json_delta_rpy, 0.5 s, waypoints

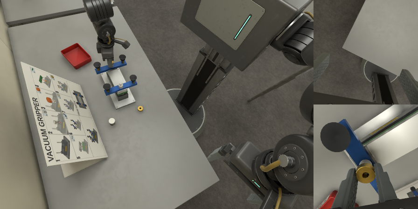R 441 -302 148, 0 0 -100, 57 82 0, 27. L 532 342 434, 0 0 -100, 0 -100 0, 110. Base. Camera 714 206 840, -38 -25 -89, -73 67 12

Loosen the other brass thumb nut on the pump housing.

{"right": {"position": {"x": -0.7, "y": 0.5, "z": -0.2}, "rotation": {"roll": 0.0, "pitch": 0.0, "yaw": -1.2}, "grip": 0.38}, "left": {"position": {"x": 0.2, "y": 0.4, "z": 0.1}}, "base": {"forward": -0.1, "left": 0.0, "turn_left": 0.0}}
